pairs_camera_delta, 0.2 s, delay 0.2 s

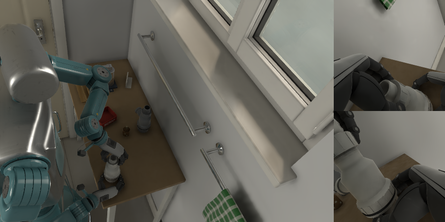R -246 293 1241, -1 -53 85, 98 16 11, 51, tips 15 12 124, 21 78 125, 4 79 125. L -222 208 1146, -18 63 75, -98 -17 -10, 41, tips 15 -16 125, 21 -73 125, 4 -72 125. Base. Camera 1949, 19 -63 -76

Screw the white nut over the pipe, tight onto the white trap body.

R: position x=+0 y=+0 z=+0 rotation rx=+0.0 ry=+0.1 rz=-0.1 grip=-15 thumb thumb_x=+3 thumb_y=+41 thumb_z=-12 index index_x=-1 index_y=-26 index_z=-6 middle middle_x=+0 middle_y=-14 middle_z=-4 | L: position x=-2 y=+1 z=+1 rotation rx=-3.3 ry=+12.2 rz=+15.1 grip=-15 thumb thumb_x=+1 thumb_y=-20 thumb_z=-4 index index_x=-1 index_y=+12 index_z=-3 middle middle_x=+1 middle_y=+8 middle_z=-3
